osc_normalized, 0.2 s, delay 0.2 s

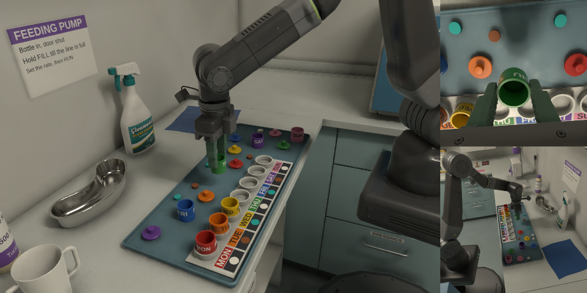R 466 298 969, 0 0 -100, 15 -99 0, 37. Camera 72 831 1371, 51 -71 -49, -83 -56 -5

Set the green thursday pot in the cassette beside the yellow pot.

[-0.148, 0.047, -0.067, 0.000, 0.000, 0.000, 0.36]
